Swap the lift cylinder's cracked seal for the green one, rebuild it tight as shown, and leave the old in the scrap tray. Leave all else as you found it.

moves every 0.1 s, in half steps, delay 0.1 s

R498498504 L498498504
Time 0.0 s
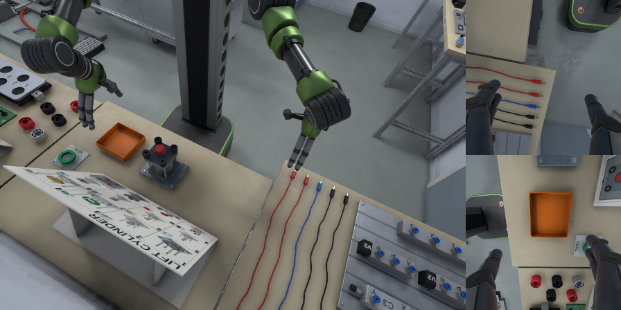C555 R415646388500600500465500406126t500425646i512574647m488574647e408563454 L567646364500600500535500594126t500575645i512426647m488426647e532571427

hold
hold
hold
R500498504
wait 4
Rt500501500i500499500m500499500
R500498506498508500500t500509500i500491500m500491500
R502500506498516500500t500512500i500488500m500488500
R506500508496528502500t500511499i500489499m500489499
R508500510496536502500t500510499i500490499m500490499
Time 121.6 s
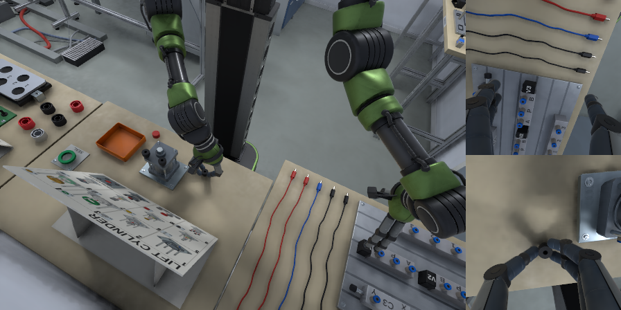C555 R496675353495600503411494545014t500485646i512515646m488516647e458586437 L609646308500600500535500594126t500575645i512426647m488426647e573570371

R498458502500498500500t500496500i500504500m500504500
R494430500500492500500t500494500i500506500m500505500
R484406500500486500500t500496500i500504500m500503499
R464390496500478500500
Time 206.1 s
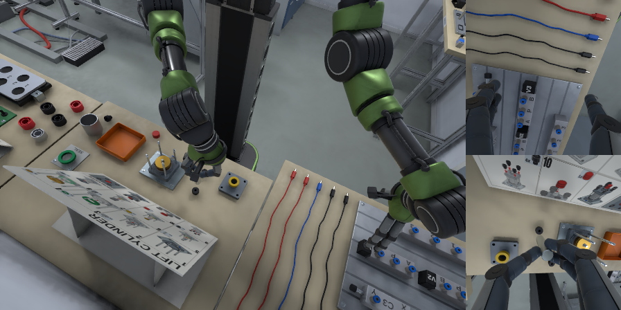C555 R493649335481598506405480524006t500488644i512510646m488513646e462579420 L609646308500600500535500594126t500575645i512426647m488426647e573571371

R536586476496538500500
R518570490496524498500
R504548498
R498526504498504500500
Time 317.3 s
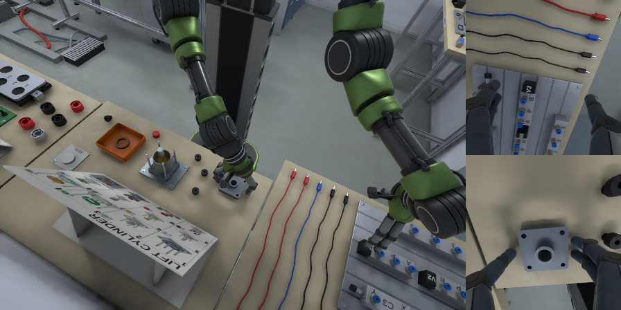C555 R519676344500600500410500544085t500448645i512551647m488551647e471577420 L609646308500600500535500594126t500575645i512426647m488426647e573571371

hold
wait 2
Rt500509500i500492500m500492500
R498500502t500513500i500488500m500488500
Rt500512500i500488500m500488500
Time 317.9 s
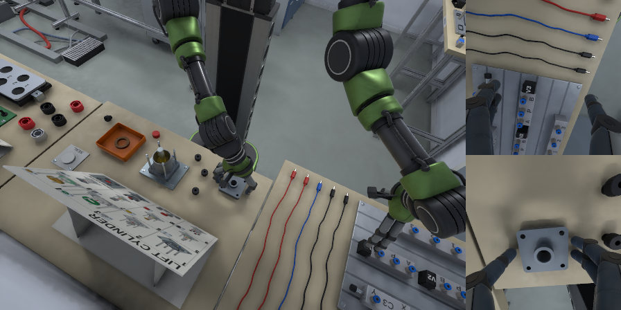C555 R519676344500600500410500544082t500450645i512549647m488549647e471577420 L609646308500600500535500594126t500575645i512426647m488426647e573571371

Rt500502500i500499500m500499500
Rt500509499i500494499m500494499
Rt500518498i500487499m500487499
Rt500523496i500483498m500483498
R498494504
R488480506t500524496i500480498m500480498
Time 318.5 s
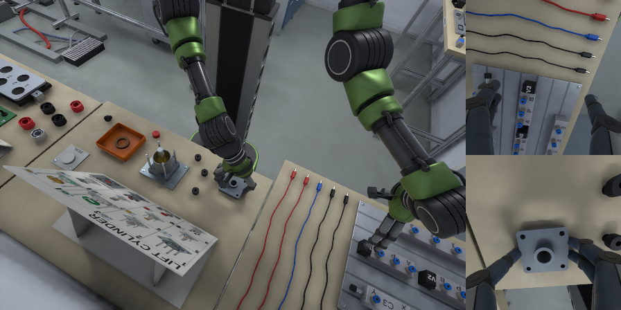C555 R519676344500600500410500544068t500458645i512543646m488544646e471577420 L609646308500600500535500594126t500575645i512426647m488426647e573571371

R476460508
R450438511
R426420517
R408412523
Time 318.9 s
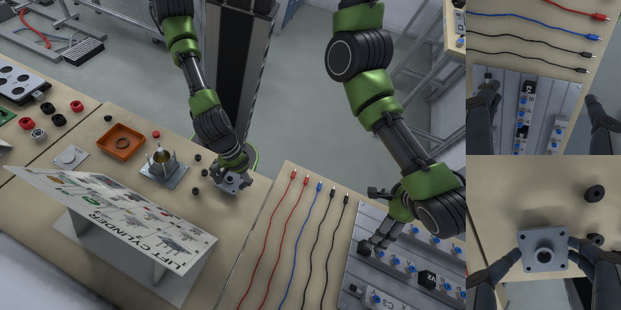C555 R514670345501600500410501544068t500458645i512543647m488543647e467581426 L609646308500600500535500594126t500575645i512426647m488426647e573571371

R398410525
R394414525
R392416523
R390420523
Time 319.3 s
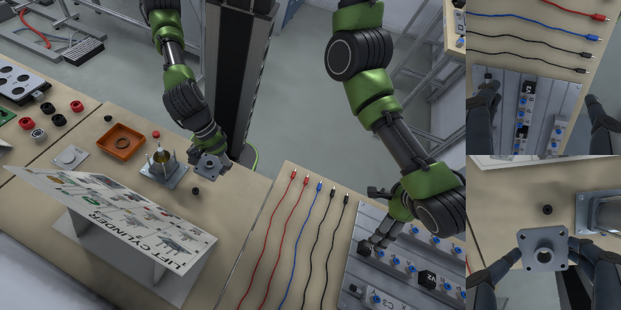C555 R496655349501600499410501544068t500458645i512543647m488543647e457587438 L609646308500600500535500594126t500575645i512426647m488426647e573571371

R386424525
R382432527
R382442527
R394466525
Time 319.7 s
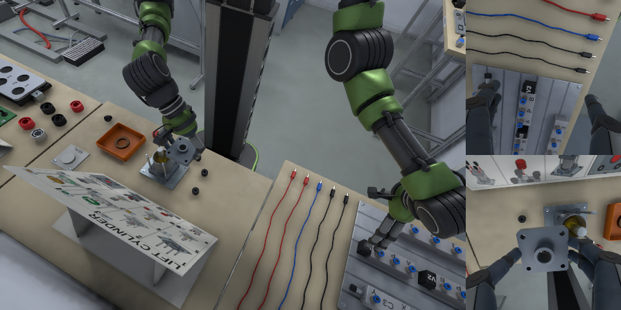C555 R477642353501600499410501544068t500458645i512543647m488543647e452589446 L609646308500600500535500594126t500575645i512426647m488426647e573570371

R412490519
R442518513
R468532506
R488528504
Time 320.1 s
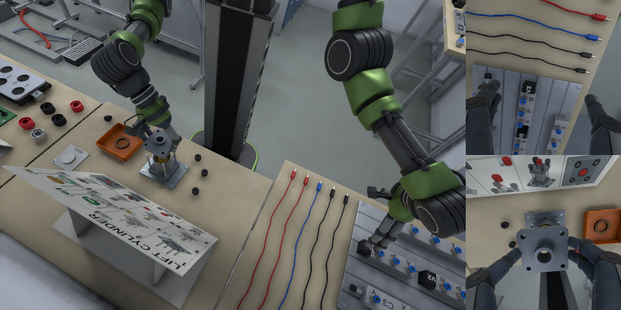C555 R463641355501600499410501544068t500458645i512543647m488543647e449590450 L609646308500600500535500594126t500575645i512426647m488426647e573570371

R496514502500502502500
hold
hold
hold
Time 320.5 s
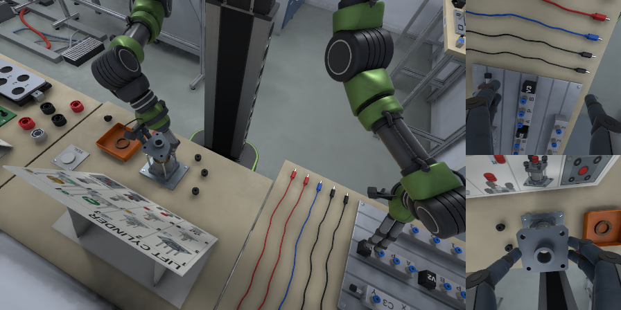C555 R462644355500600500411500545068t500458645i512543647m488543647e449590450 L609646308500600500535500594126t500575645i512426647m488426647e574570371

R498500504
R498504502
R500508502
R500512502
R500512502
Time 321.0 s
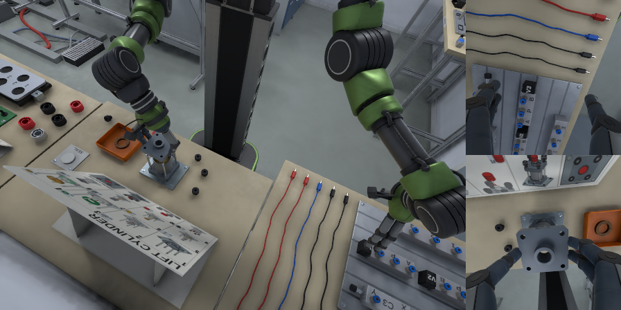C555 R462645356500600500411500545068t500458645i512543647m488543647e449590450 L609646308500600500535500594126t500575645i512426647m488426647e573570371

R498512504
R498510502
R498510502
R498510500498500500500
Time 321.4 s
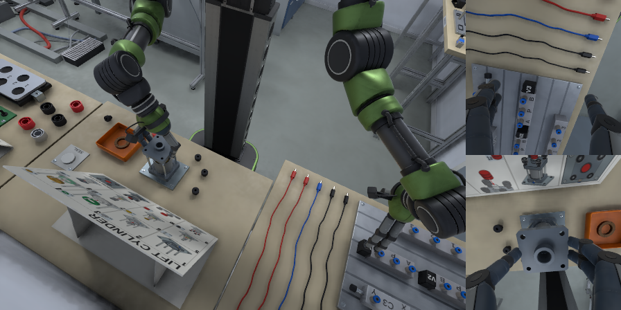C555 R462648356500600500411500545068t500458645i512543647m488543647e449590450 L609646308500600500535500594126t500575645i512426647m488426647e573570371

R498512502
R498516502
R498520504
R498522502
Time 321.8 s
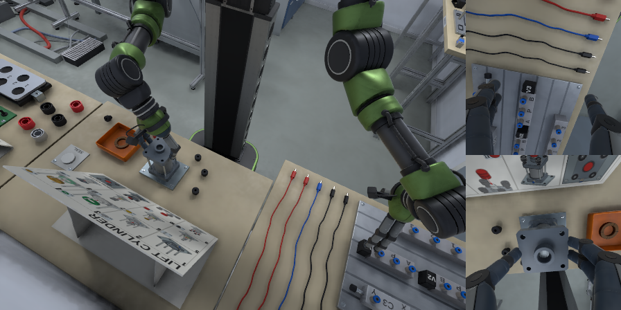C555 R462650355500600499411500545068t500458645i512543647m488543647e449590450 L609646308500600500535500594126t500575645i512426647m488426647e573570371

R500522502
R500520502
R500514502
R498508502
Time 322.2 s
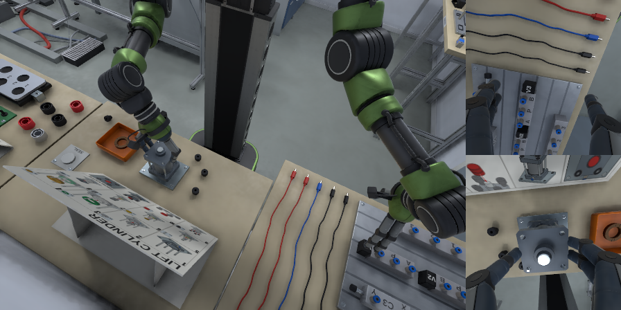C555 R462654355500600499411500545068t500458645i512543647m488543647e449590450 L609646308500600500535500594126t500575645i512426647m488426647e573570371

hold
hold
Rt500518498i500485499m500485499
R498498504t500506500i500495500m500495500
R498496504t500499500i500501500m500501500
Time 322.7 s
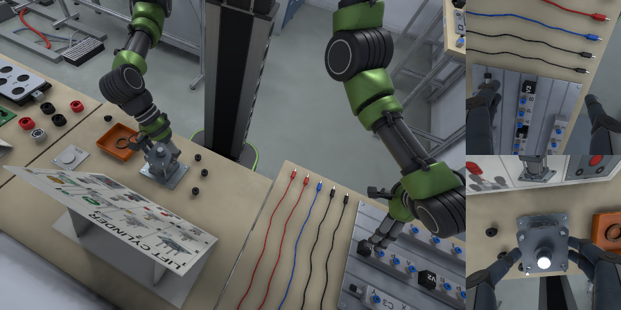C555 R462655355500600499411500545069t500458645i512544647m488544647e449590450 L609646308500600500535500594126t500575645i512426647m488426647e573570371

R498492504t500498500i500502500m500502500
R500482502t500497500i500503500m500503500
R498468504t500497500i500504500m500504500
R488450514t500494500i500504500m500504500
R474436528502500502500t500496500i500502500m500502500
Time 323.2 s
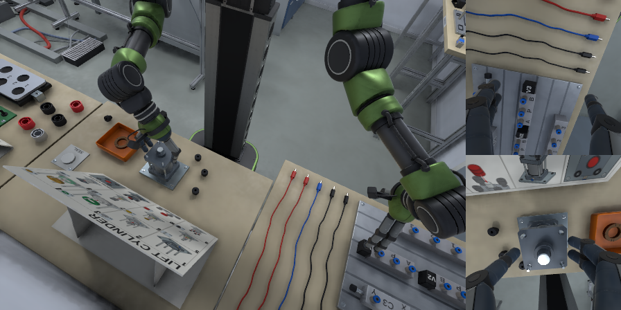C555 R462653355500600499411500545075t500454645i512547647m488547647e449590450 L609646308500600500535500594126t500575645i512426647m488426647e573570371

R449440549
R427456571
R411478587502500502500
R405496593
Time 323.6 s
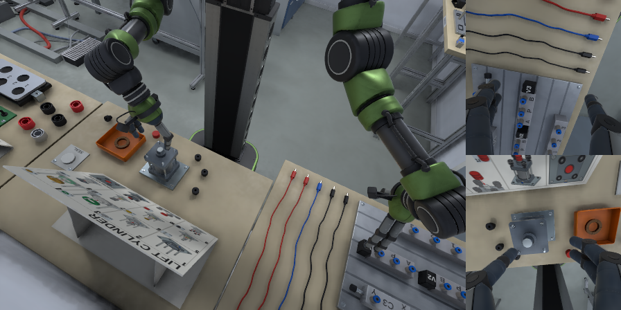C555 R455643362499600499411499545081t500450645i512549647m488549647e449590456 L609646308500600500535500594126t500575645i512426647m488426647e573570371

R405510593
R405520593502500502500
R407528591502500504500
R407536591504500504500
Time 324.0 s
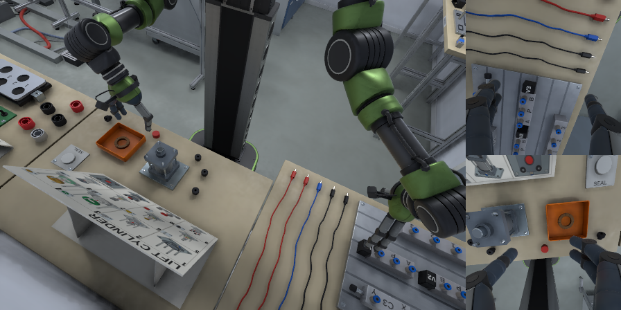C555 R439644377499600500411499545081t500450645i512549647m488549647e451591468 L609646308500600500535500594126t500575645i512426647m488426647e574570371

R409542589
R409546589
R411554587502498504500
R413560583
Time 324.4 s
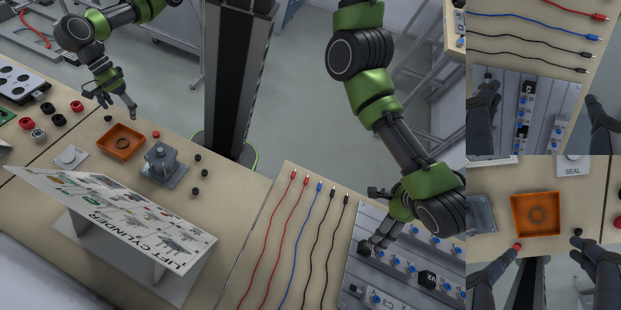C555 R423650392498600501411497545081t500450645i512549647m488549647e455590473 L609646308500600500535500594126t500575645i512426647m488426647e574570371

R421570577502500504500
R431574567504500504500
R451570547
R472558528
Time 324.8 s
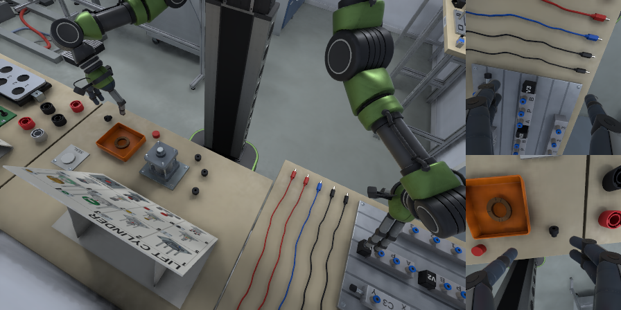C555 R410661406496600502411496545081t500450645i512549647m488549647e457590471 L609646308500600500535500594126t500575645i512426647m488426647e574570371

R488536512
hold
hold
hold
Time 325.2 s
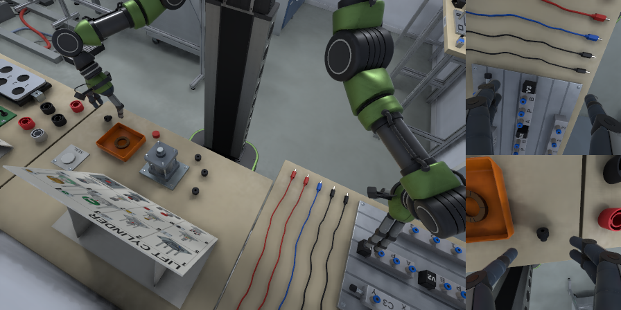C555 R406669409495600503411494544081t500450645i512549647m488549647e456590470 L609646308500600500535500594126t500575645i512426647m488426647e574570371

hold
hold
R496498498500492500500t500505500i500496500m500496500
R494496492500482500500t500513500i500488500m500488500
R488494482500470500500t500513500
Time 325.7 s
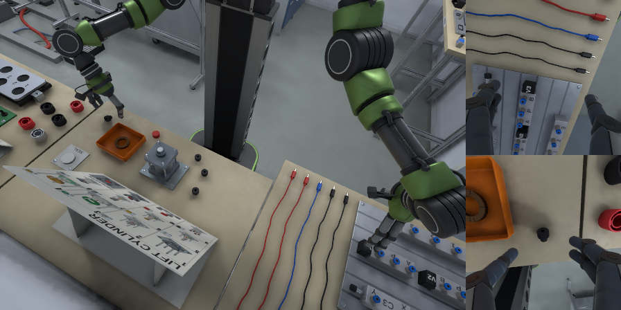C555 R406669408495600503410494542076t500453645i512547647m488547647e456590470 L609646308500600500535500594126t500575645i512426647m488426647e574570371

R484494474500462500500t500512500i500488500m500488500
R486498476498466500500t500512500i500488500m500488500
R492506486500476500500t500512500i500488500m500488500
R496508496500486500500t500510500i500488500m500488500
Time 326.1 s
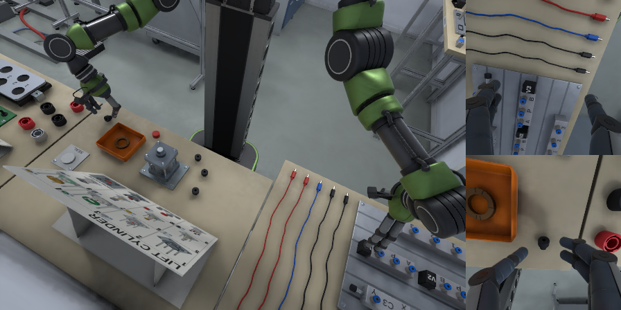C555 R404668404494600501403494524045t500469645i512531647m488531647e451591466 L609646308500600500535500594126t500575645i512426647m488426647e574570371

Rt500505499i500495499m500495499
Rt500502500i500497500m500497500
Rt500505499i500496499m500496499
Rt500512496i500490497m500490497
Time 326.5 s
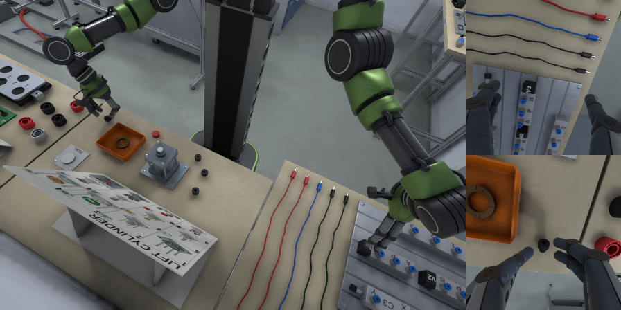C555 R404669404494600501402494520030t500476645i512524647m488524647e450591464 L609646308500600500535500594126t500575645i512426647m488426647e574570371

Rt500502499i500497499m500497499
Rt500496502i500502501m500502501
Ri500504502m500504502
R500506504
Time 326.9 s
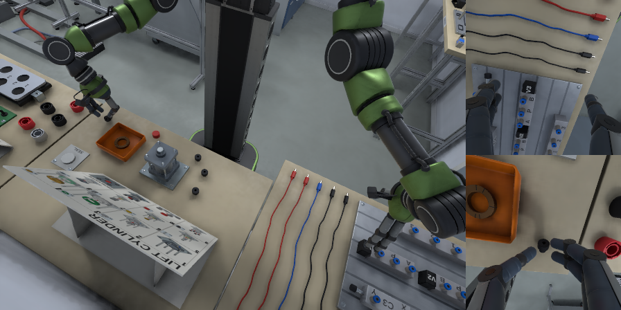C555 R403669404494600501402494520023t500479645i512520646m488520646e450591464 L609646308500600500535500594126t500575645i512426647m488426647e574570371

R502514504
R502526504500502500500
R500532502
R500524502
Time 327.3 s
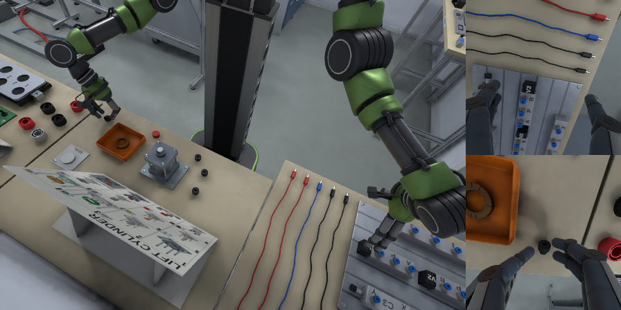C555 R404672404494600501402494520027t500477646i512521647m488521647e450591464 L609646308500600500535500594126t500575645i512426647m488426647e574570371

hold
R500504504
hold
hold
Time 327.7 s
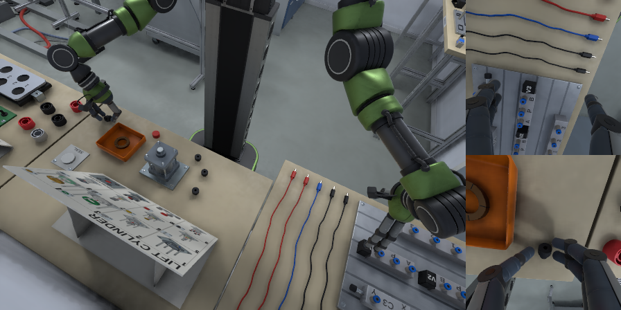C555 R404675404494600502402494520027t500477646i512521647m488521647e449591464 L609646308500600500535500594126t500575645i512426647m488426647e574570371

hold
R500496502
R496488500
R480472492498504500500
R458458481498510500500
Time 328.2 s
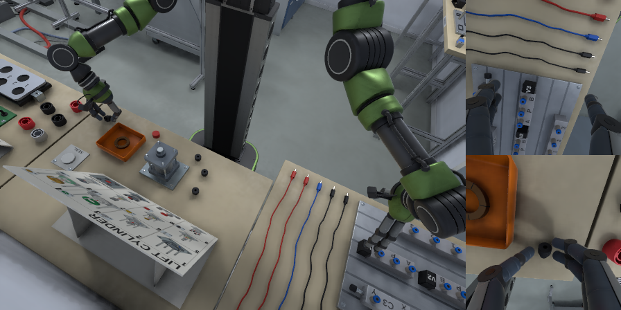C555 R404674404494600501402494520027t500477646i512521647m488521647e449591464 L609646308500600500535500594126t500575645i512426647m488426647e574570371

R428452465500514500500
R403458451500516500500
R385468443500516500500
R377478438500516500500
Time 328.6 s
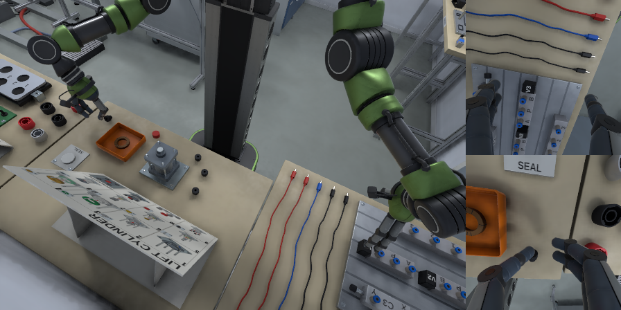C555 R394667399494600501404494527027t500477646i512521647m488521647e443590458 L609646308500600500535500594126t500575645i512426647m488426647e574570371

R375486438500514500500
R377492438500514500500
R383502441500516500500
R393512447498516500500
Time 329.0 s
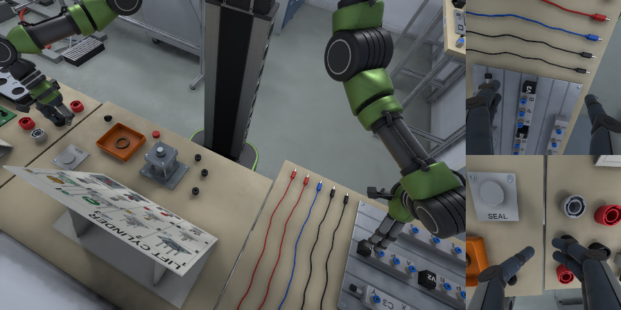C555 R372664388495600502407494536027t500477646i512521647m488521647e425585445 L609646308500600500535500594126t500575645i512426647m488426647e574570371

R422522463498514502500
R452526477498510502500
R480520492500506502500
hold
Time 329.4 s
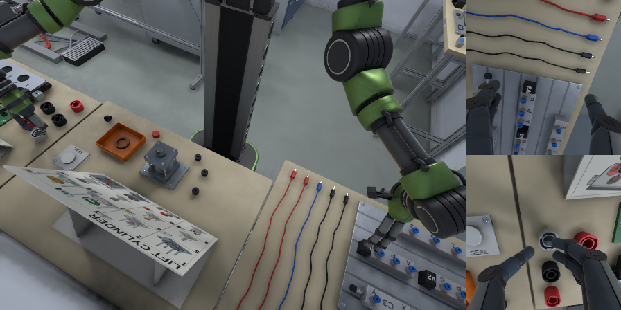C555 R357668380495600502410494543027t500477646i512521647m488521647e408575433 L609646308500600500535500594126t500575645i512426647m488426647e574570371

hold
hold
hold
hold
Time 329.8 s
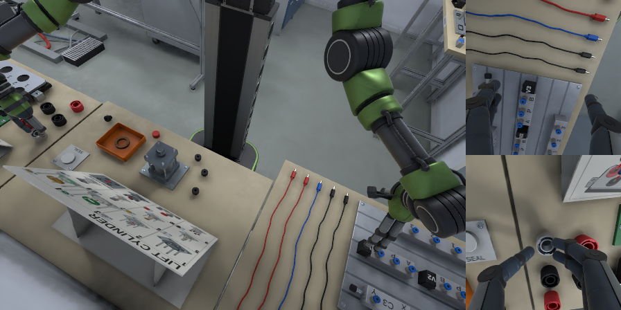C555 R356669380494600503411494545027t500477646i512521647m488521647e406574432 L609646309500600500535500594126t500575645i512426647m488426647e574570371

R500500502
hold
R498506504
R496514504
R494524504
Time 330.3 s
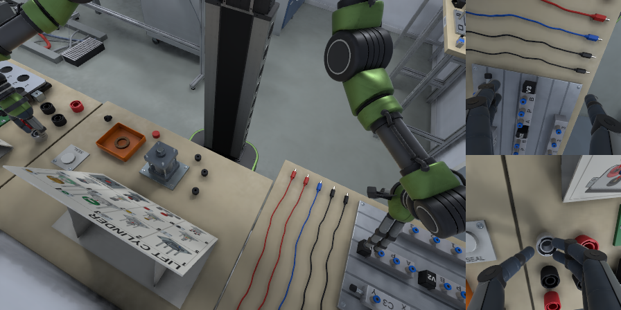C555 R356670380494600503411494544027t500477646i512521647m488521647e406573432 L609646308500600500535500594126t500575645i512426647m488426647e574570371

R496530504
R500528504
Ri500503502m500503502
R506524506i500504503m500504503
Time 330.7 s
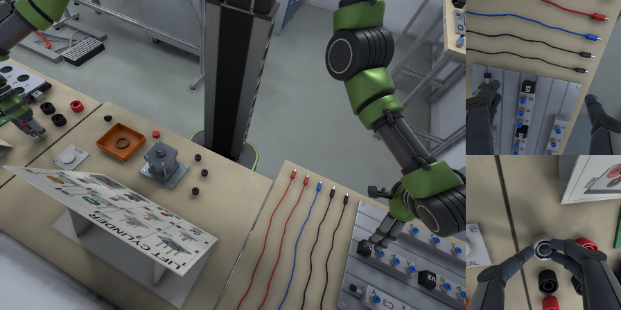C555 R355671379493600503411493545024t500477646i512518644m488518644e401569429 L609646309500600500535500594126t500575645i512426647m488426647e574570371

Ri500505503m500505503
Ri500506504m500506504
Rt500502499i500507504m500507504
Ri500508505m500508505
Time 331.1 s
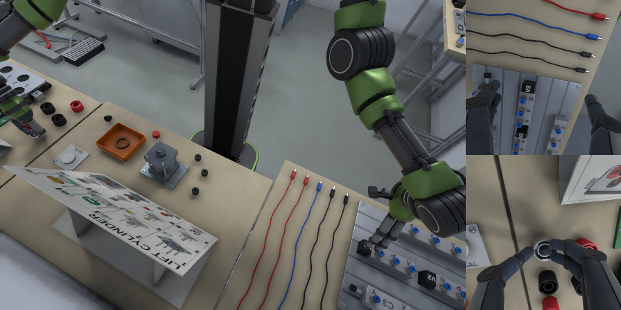C555 R355672379493600503411492545024t500476646i512518644m488518644e401569428 L609646309500600500535500594126t500575645i512426647m488426647e573570371

R508524508t500502499i500509505m500509505
Ri500510505m500510505
Ri500510505m500511505
Ri500511505
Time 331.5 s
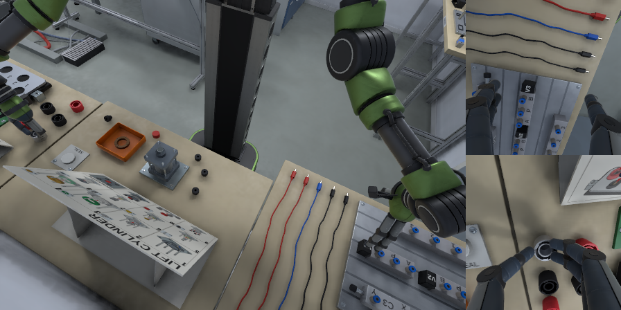C555 R355671379492600503411492545023t500478645i512518645m488518645e401569428 L609646309500600500535500594126t500575645i512426647m488426647e573570371

Ri500512504m500512505
Rt500499501i500512505m500512505
hold
Ri500512505m500512505
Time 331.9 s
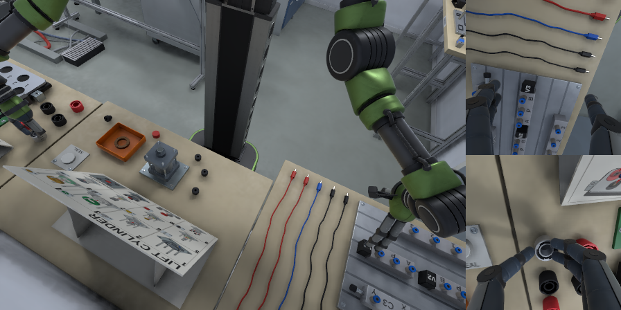C555 R355671379492600503411492545025t500478645i512519646m488520646e401569428 L610646309500600500535500594126t500575645i512426647m488426647e573570371

Ri500513504m500513505
hold
hold
Ri500513504m500514505
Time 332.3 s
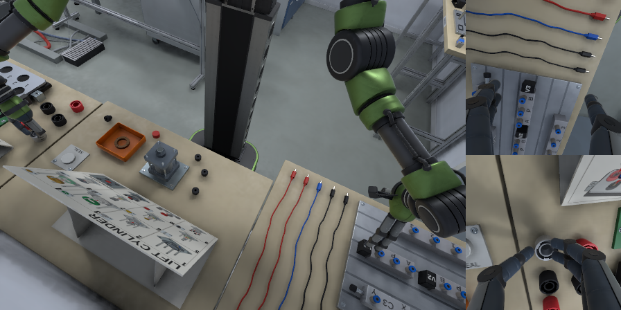C555 R355671379492600503411491545026t500477646i512521646m488520646e401569428 L610646309500600500535500594126t500575645i512426647m488426647e573570371

Rt500504500i500506503m500506504
R508538514t500506499i500497501m500498501
R510546516t500506499i500495500m500495500
R514548518t500501500i500496501e452448471
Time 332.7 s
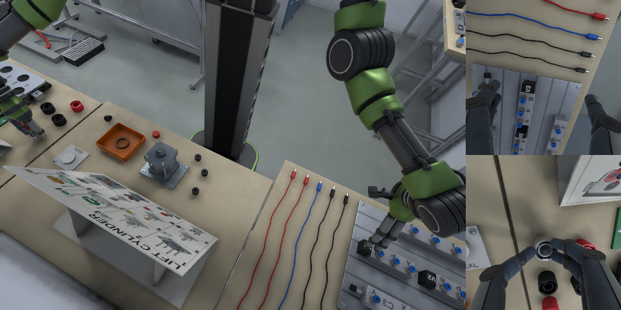C555 R354671379492600504411491545022t500479646i512519645m488518645e401568428 L609646309500600500535500594126t500575645i512426647m488426647e573570371

Rt500501500i500503502
R492508496500500498500m500500503 L490496496
R492508494t500502499i500505503
hold
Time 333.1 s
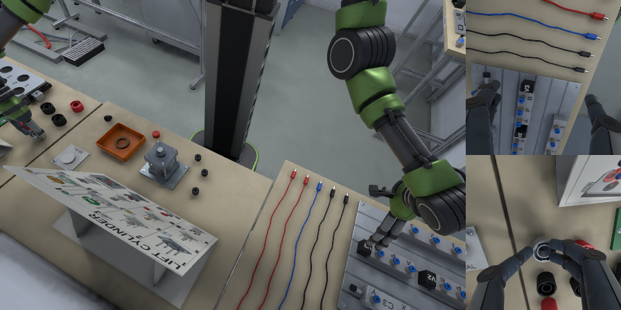C555 R353672378492600504411491545023t500476646i512517644m488515645e395562424 L610646309500600500535500594126t500575645i512426647m488426647e573570371

R500506502m500499502
hold
Rt500499500i500502500m500514504
R508502510m500518504
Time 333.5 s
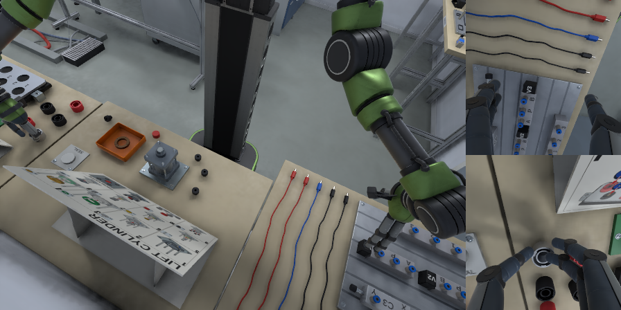C555 R352672377492600503411491545022t500476646i512521647m488510644e397564425 L609645308500600500535500594126t500575645i512426647m488426647e573570371

R506498508m500519503
R504496508500500500500m500517503
R502494506m500512502
R502490504
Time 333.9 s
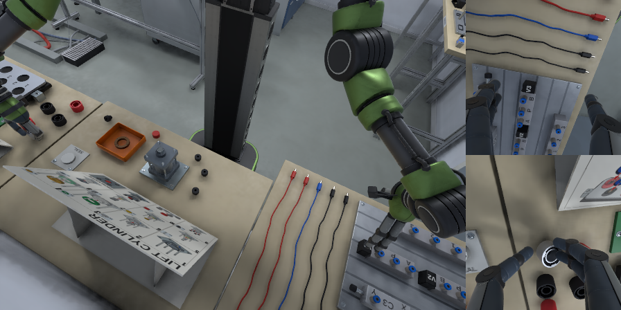C555 R353671378492600503411491545033t500476646i512523647m488528647e399567427 L609645308500600500535500594126t500575645i512426647m488426647e574570371

R502484504m500503501
R502476502m500494500
R504468504m500492499
R502460502m500492499
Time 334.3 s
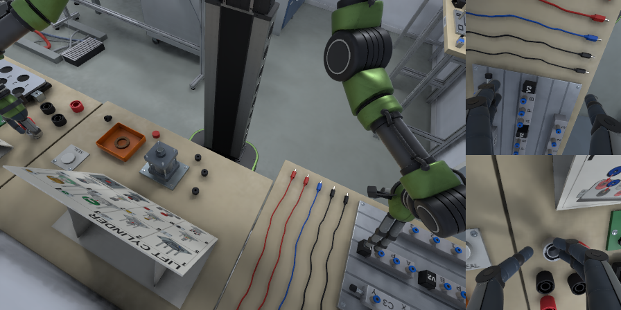C555 R353669378492600503411491545034t500475646i512523647m488530648e402570429 L609645308500600500535500594126t500575645i512426647m488426647e573570371

R502458504
R500470502
hold
hold
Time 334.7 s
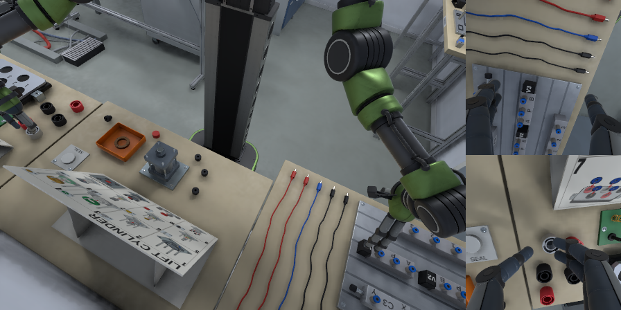C555 R353663378492600503411491545031t500475646i512523647m488524647e406574432 L609645308500600500535500594126t500575645i512426647m488426647e573570371

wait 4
R502500504
hold
hold
R500500502
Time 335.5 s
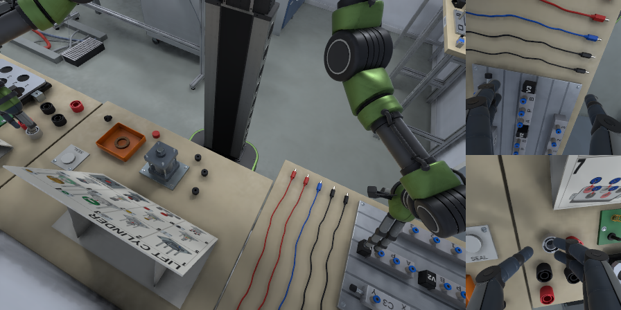C555 R353663378492600503411491545031t500475646i512523647m488524647e406574432 L609645308500600500535500594126t500575645i512426647m488426647e573570371

hold
hold
R518498510498502498500
R538494522498504496500
R568494539496504494500
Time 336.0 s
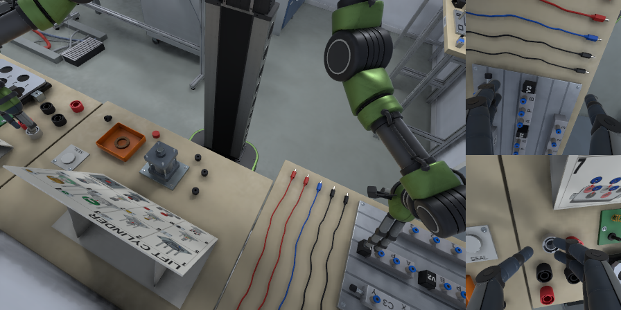C555 R353663378492600503411492545031t500475646i512523647m488524647e407574433 L609645308500600500535500594126t500575645i512426647m488426647e573570371

R591490551496504494500
R609492559496506492500
R619492563496506492500
R621496563496506492500
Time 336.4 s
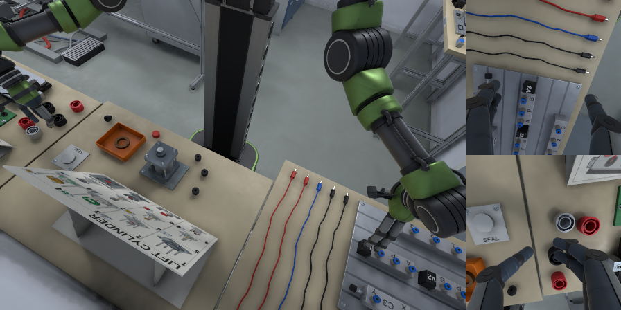C555 R367662385496600501412496548031t500475646i512523647m488524647e421584443 L609645308500600500535500594126t500575645i512426647m488426647e573570371

R621500565496506492500
R619504565
R617510563498504492500
R603520555496506492500
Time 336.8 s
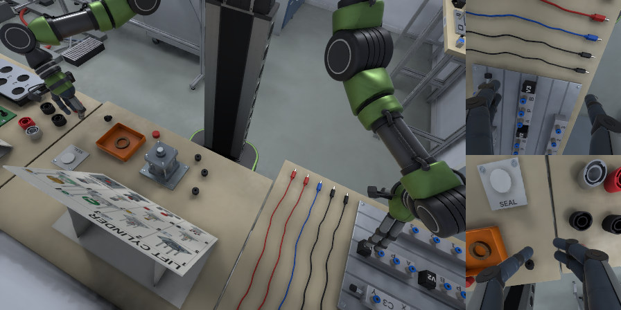C555 R388661396500600499414500551031t500475646i512523647m488524647e440590457 L609646308500600500535500594126t500575645i512426647m488426647e574570371

R585530547496506492500
R554538531
R526540516498502496500
R506530506
